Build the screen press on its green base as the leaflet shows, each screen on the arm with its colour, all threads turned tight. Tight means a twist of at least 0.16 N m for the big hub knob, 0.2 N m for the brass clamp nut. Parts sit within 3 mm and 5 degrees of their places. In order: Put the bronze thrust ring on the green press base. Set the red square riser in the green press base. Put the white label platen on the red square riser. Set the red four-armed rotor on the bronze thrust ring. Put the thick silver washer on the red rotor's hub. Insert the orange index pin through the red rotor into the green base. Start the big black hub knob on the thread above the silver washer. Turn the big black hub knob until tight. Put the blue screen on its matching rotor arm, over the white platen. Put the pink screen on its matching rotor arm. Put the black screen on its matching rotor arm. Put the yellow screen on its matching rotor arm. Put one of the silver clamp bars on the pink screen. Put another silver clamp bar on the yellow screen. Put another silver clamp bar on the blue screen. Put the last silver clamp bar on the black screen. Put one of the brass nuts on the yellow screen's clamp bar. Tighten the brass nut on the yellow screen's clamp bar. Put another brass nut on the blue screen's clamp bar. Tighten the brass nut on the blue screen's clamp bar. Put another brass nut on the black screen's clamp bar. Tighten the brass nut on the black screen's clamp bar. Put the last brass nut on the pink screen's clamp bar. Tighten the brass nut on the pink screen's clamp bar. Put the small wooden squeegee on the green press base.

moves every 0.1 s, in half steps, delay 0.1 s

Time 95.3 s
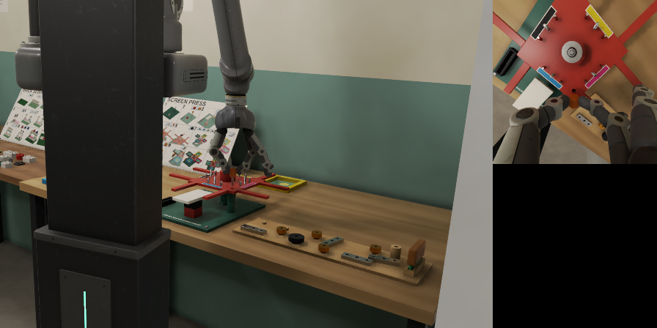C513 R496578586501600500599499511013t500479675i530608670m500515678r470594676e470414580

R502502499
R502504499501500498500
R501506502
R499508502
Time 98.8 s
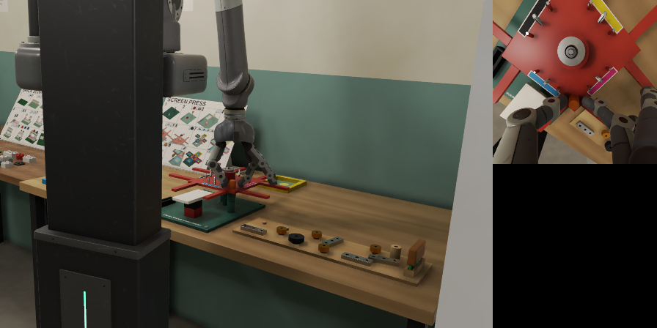C513 R496587587502600500599498511026t500474675i530618662m500524678r470614666e477421584

R500452500i500504496r500508494e456462486
R509452487500494500500t500493500i500502498e473460479
R530464460498480501500i500502498e524464462
R544482444498472501500i500504496m500501500e565476452
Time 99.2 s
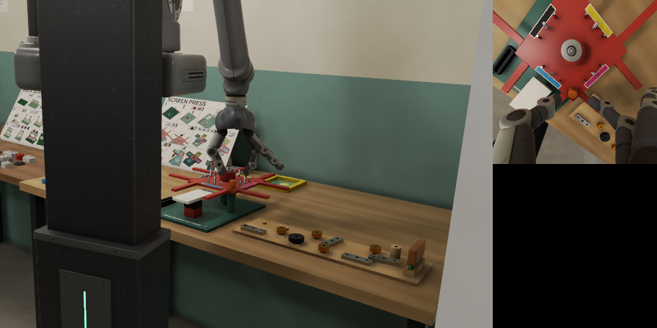C513 R497578585502600501599498515048t500463676i530622660m500535678r470625657e473413579

R543498448501474502500e582490451
R533510457501478502500e588502452
R530516458498480501500i500503497r500500499e591508447
R535516455498480501500
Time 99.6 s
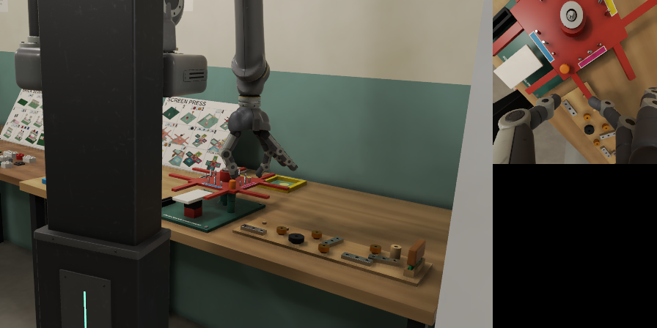C513 R506578574501600501594498534049t500463676i530622660m500535678r470624657e490410568

R540516451500478500500r500502498
R541518448500476500500
R545520441500472500500i500503497
R555524430501468502500
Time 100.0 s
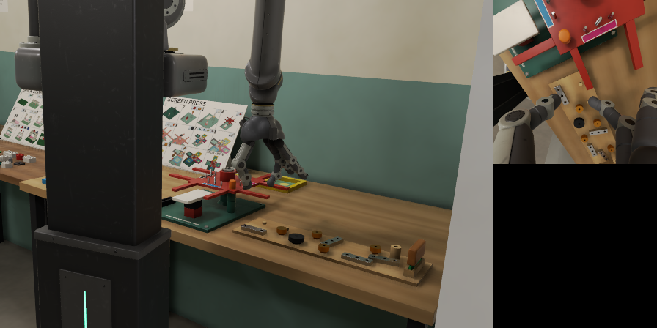C513 R515582563501600500586499551049t500463676i530621660m500535678r470622659e508414556

R563528421501466502500
R564528419500464500500i500503497
R561530422500464500500
R557536425498464501500i500503497
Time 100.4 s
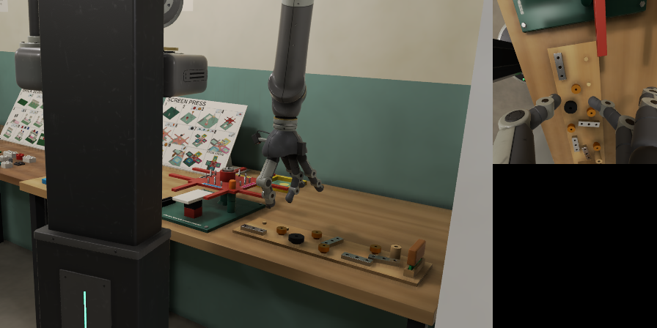C513 R529588546500600501569499572049t500463676i530620662m500535678r470623659e522419541

R547540440498470499500i500503497
R527542465499480498500i500503497
R510534485500490500500i500503497
Ri500503497
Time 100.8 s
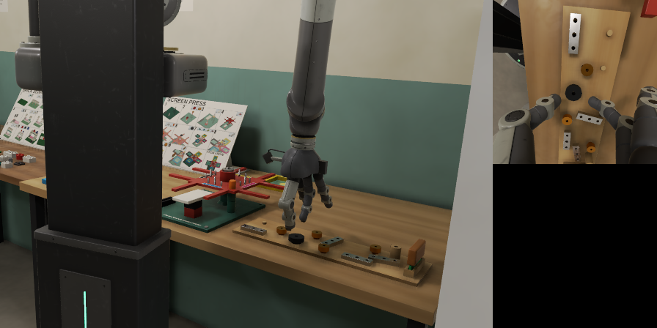C513 R537597535500600500553500585049t500462676i530617663m500535678r470623659e532428531

R500502500499500498500
Ri500505496
Ri500506495
R500512500i500506495
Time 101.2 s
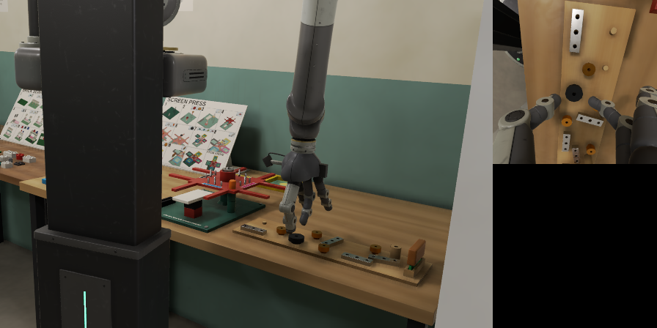C513 R537598535500600500552500585049t500463676i530617664m500535678r470623659e533430530

R500532500i500505496
R502540499i500505496
R502536499i500505496
R500524500
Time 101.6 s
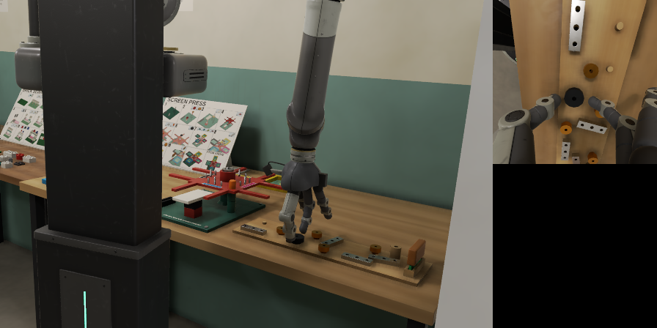C513 R538604535500600500552500585049t500463676i530623659m500535678r470623658e536435530

R498510501
hold
hold
Rt500505500m500495500r500502498
hold
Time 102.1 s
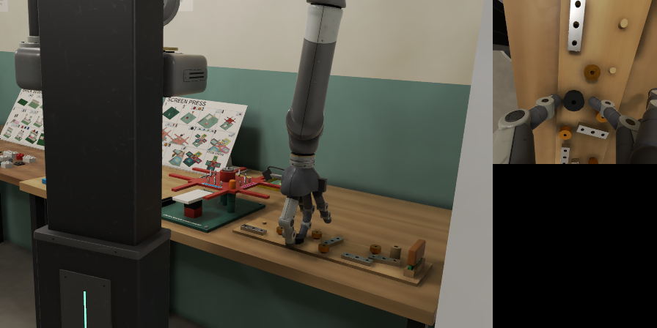C513 R538607535500600500552500585049t500463676i530625657m500535678r470623658e537439529

Rt500505500m500495500
Rt500505500m500495500r500502498
Rt500505500m500495500
Rt500505500m500495500
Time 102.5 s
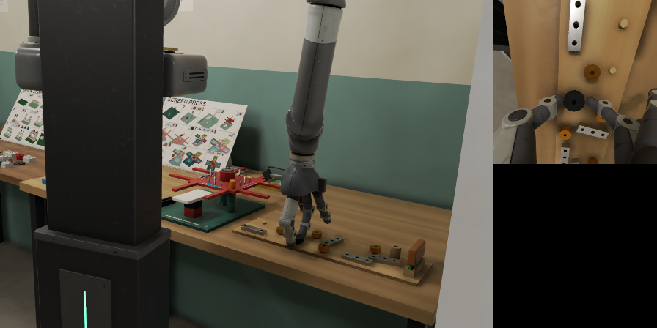C513 R538607535500600500552500585039t500468676i530625657m500530678r470622659e537439529

Rt500500499m500495500
Rt500504499i500499501m500495499r500502498
Rt500508498i500494505m500490497r500499501
Rt500511497i500493506m500486495r500495504
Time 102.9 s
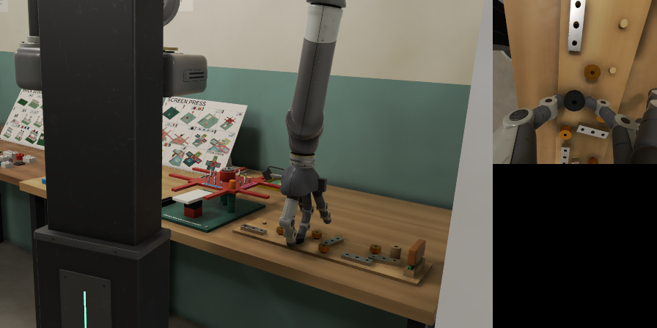C513 R538606535500600500552500585035t500469676i530625657m500527678r470621660e537439529

R500498500i500492506r500492506
R501494502t500511497i500492506m500486496r500492506
R500488500i500492506r500492506
R500484500i500492505r500492505
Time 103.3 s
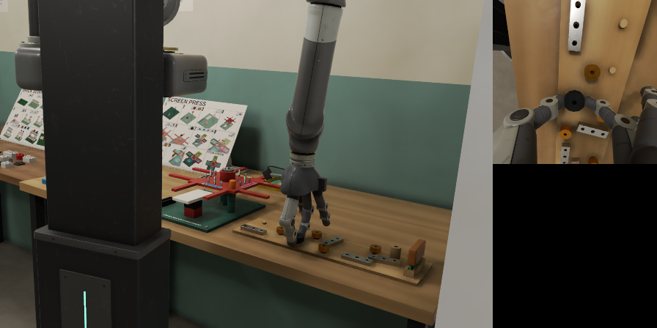C513 R538606535500600500552500585032t500470676i530615664m500526678r470614666e537438530

R500480500i500492505
R500476500i500492505
R498482501i500492505r500495503
R498492501i500492504m500485495r500493503
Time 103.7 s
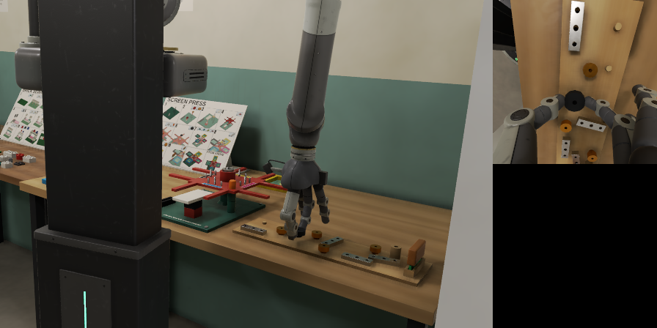C513 R538602535501600500552500585032t500471676i530606671m500526678r470606671e535434530

hold
Ri500496502r500496502
Ri500496502r500495502
R499482502500488500500
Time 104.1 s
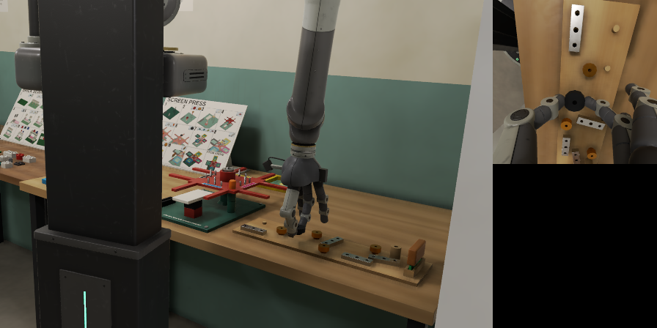C513 R538601535500600500552500585032t500471676i530597675m500526678r470598675e535433530

R497452505500470500500
R485436521500452500500
R470438546498436501500
R459450568498426501500
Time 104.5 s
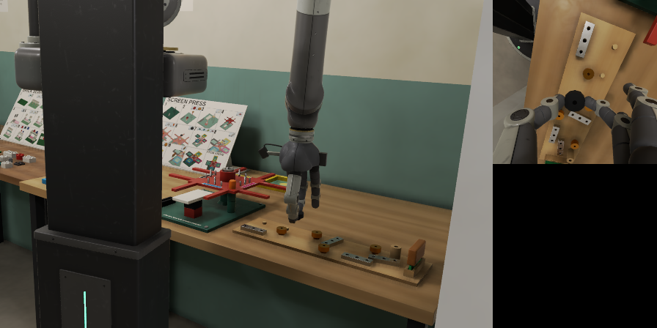C513 R535590538501600500527499596032t500471676i530595677m500526678r470594676e529424533

R453466580498422501500
R450476579499424502500
R451480581501424502500
R449480582500424500500
